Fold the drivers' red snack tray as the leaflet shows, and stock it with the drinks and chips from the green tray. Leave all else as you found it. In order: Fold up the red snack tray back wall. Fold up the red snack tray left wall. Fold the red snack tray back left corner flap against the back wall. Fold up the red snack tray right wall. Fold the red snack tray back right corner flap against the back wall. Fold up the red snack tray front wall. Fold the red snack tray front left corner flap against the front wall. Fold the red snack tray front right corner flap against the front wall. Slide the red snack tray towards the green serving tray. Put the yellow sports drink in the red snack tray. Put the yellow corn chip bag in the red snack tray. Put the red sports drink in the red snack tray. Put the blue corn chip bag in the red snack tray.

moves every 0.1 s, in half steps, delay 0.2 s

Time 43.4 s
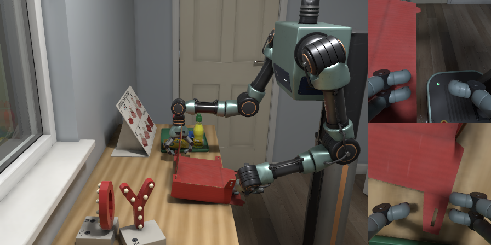C519 R494673646502600495403500474046t500468629i512531631m488531630e573609645 L561679569509566575599501488044t500531629i512470630m488470630e630611525

R496514499500498500500 Lt500501500
R494526498
R497534498500496500500
R507530497500500500500
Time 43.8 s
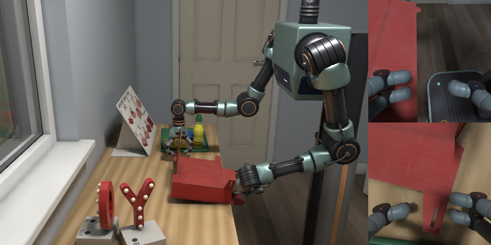C519 R494675646502600495404500474046t500468629i512531631m488531630e571609645 L561679569509566575599501488044t500531629i512470630m488470631e630611525

R521514495502504501500
R527504492502506501500
R527500492500504500500 Lm500499500
R518498496500504500500 L502500501
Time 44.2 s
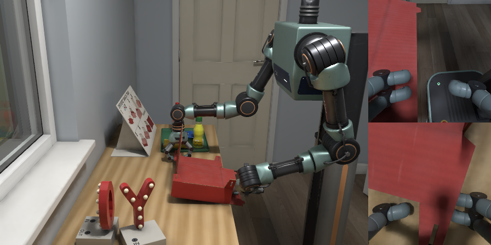C519 R495680645502600495403500474046t500468629i512531631m488531630e572609644 L561679569509566575599501488044t500531629i512470630m488471631e630611525

L500496503
L499490504
L500484507500498500500
L499474509501496498500
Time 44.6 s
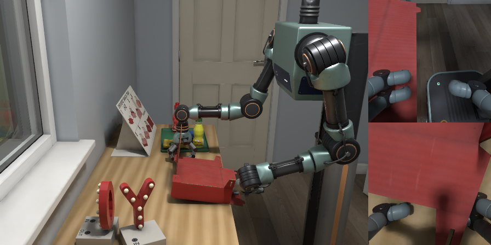C519 R498680644501600495403500477046t500468629i512531631m488531630e576611644 L561679569509566575599500488044t500531629i512470630m488470630e630611526

L497460508506496499500
L488442504507498500500
L473424500508498499500
L449426503508500499500
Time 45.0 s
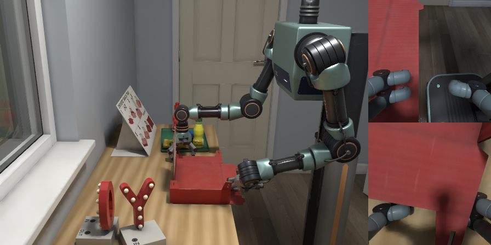C519 R498680644502600495403501477046t500468629i512531631m488531630e576611644 L560672571508564576599500490044t500531629i512470630m488470631e632610528

L421452508
L403482512
L398498513503500500500
L396506515
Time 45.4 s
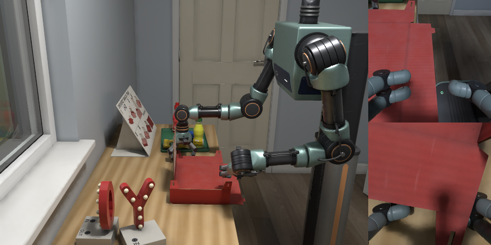C519 R498680644502600495403501477046t500468629i512531631m488531630e576611644 L548660572508561579600500490044t500531629i512470630m488470631e619614528

L398512513
L406526515500500500500
L418548515497500500500
L438560515
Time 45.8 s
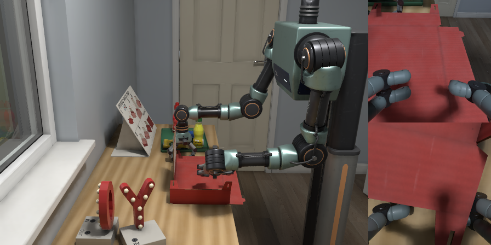C519 R498680644502600495403501477046t500468629i512531631m488531630e576611644 L527662576509560580599499490044t500531629i512470630m488470631e598615527

L464558509494500501500
L485552504
L496542502493498503500
L501532498
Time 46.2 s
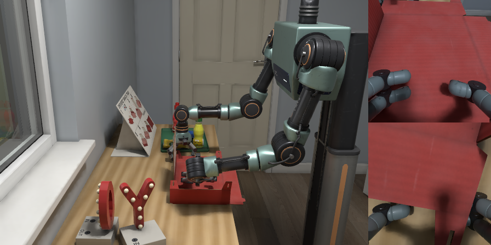C519 R498680644502600495403501477046t500468629i512531631m488531630e576611644 L515674578510561578599499489044t500531629i512470630m488470631e585613527

L505528496494500501500
Ri500499499 L506522495
L507522493m500495505
Lm500493506
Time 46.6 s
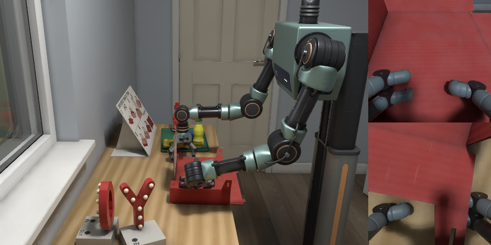C519 R499680644502600495403501477046t500468629i512532631m488531630e576611644 L514678579508563577599501489042t500531629i512470630m488474627e583613528

Ri500498498 Lm500492507
Lm500490508
R500492497494498501500t500501500i500497498m500499500 Lm500489508
R500486497488498499500 Lm500488509
R501476496479496495500i500497499 Lm500487509
